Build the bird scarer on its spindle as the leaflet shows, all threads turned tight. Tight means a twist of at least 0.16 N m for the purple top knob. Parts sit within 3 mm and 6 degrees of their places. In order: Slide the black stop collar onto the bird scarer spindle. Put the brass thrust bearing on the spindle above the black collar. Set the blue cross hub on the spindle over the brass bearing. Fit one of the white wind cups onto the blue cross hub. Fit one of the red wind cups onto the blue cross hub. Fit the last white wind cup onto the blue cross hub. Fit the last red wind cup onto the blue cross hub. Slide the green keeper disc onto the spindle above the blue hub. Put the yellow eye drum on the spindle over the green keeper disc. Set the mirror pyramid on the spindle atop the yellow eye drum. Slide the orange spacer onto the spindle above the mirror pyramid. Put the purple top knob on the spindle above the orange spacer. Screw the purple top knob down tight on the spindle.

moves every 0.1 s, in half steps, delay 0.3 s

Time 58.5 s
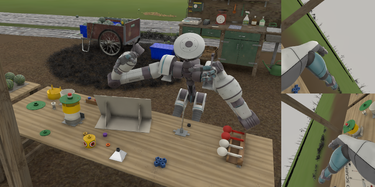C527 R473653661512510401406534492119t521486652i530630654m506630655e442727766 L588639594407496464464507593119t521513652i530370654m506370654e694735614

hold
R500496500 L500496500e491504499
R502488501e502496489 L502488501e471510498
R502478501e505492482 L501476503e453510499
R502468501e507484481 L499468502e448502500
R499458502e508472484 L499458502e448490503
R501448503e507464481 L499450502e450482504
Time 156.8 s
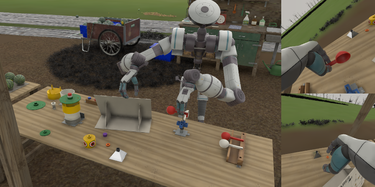C527 R485687613519593468415500448050t521523653i530593654m506593654e469686745 L569711602501600500541500591006t521457653i528431654m506430654e678710653

L493580574e511546542
L498580544e515538536
L501564517e516524524
L500542504e511514516
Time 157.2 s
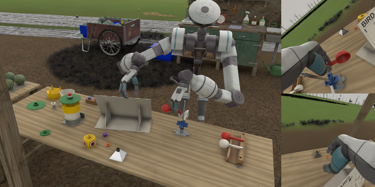C527 R485687613519593468415500448050t521523653i530593654m506593654e469686745 L564723625501600499541501591006t521457653i528431654m506430655e678718659

L499518497
L501506498
hold
hold
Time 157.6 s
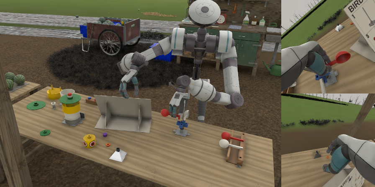C527 R485687613519593468415500448050t521523653i530593654m506593654e469686745 L564736631501600499541500591006t521457653i528431654m506430655e681724665

L500500500
hold
hold
L500502500499500502500
L500504500496500502500
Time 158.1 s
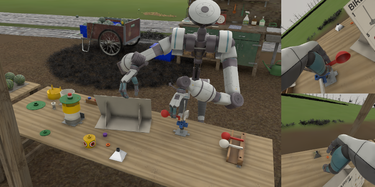C527 R485687613519593468415500448050t521523653i530593654m506593654e469686745 L564737631501600499541500591006t521457653i528431654m506430655e682724665

L503510499492498505500
L503512499490498508500
L502512501490500508500
L502506501492500505500
L502504501496500502500
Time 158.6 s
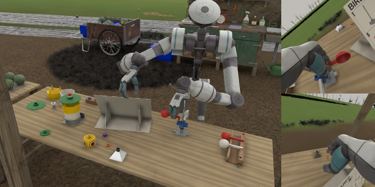C527 R485687613519593468415500448050t521523653i530593654m506593654e469686745 L564738631499600497541503591006t521457653i528431654m506430655e683725666

L500502500
hold
hold
hold
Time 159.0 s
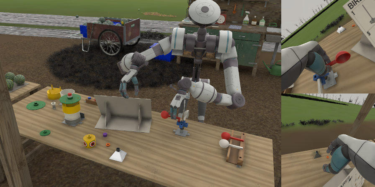C527 R485687613519593468415500448050t521523653i530593654m506593654e469686745 L564739630496600491540510591006t521457653i528431654m506430655e686727668

L500500500500498500500
L500502500
L500504500503498499500
hold
L500502500
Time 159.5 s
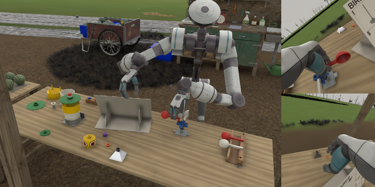C527 R485687613519593468415500448050t521523653i530593654m506593654e469686745 L564739630496600491540510591006t521457653i528431654m506430655e686727668

L500504500
hold
L500504500
L500504500
